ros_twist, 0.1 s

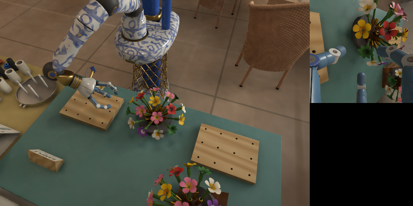R 534 90 170, -26 70 -67, 51 69 52, 61, tips 0 -39 147, 33 19 146, -33 19 147. Base. Camera 967 478 867, -55 -22 -81, -35 94 -1

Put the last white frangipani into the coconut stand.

twist: {linear: {x: -0.051, y: -0.083, z: 0.066}, angular: {x: -0.39, y: -0.48, z: 0.31}}
gripper: {position: 0.061}
thumb: {thumb_x: 0.000, thumb_y: 0.000, thumb_z: 0.000}
index: {index_x: 0.000, index_y: 0.000, index_z: 0.000}
middle: {middle_x: 0.000, middle_y: 0.000, middle_z: 0.000}
cmd_vel: {linear: {x: 0.000, y: 0.000}, angular: {z: 0.00}}
